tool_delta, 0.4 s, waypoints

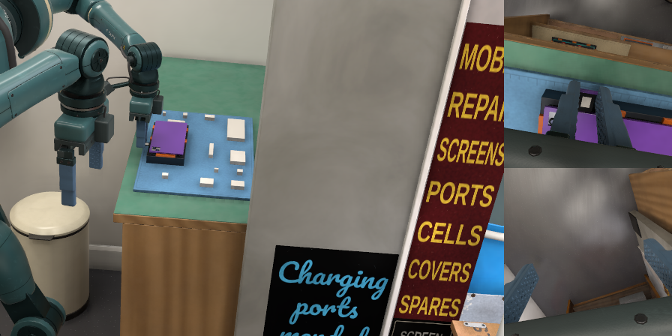R -204 618 1033, 0 100 0, 16 0 99, 110. L -177 836 1599, 0 100 0, 2 0 100, 18. Base. Camera 880, 5 48 87, 99 -10 0

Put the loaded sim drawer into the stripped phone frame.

L497500502500500500495 B500500500
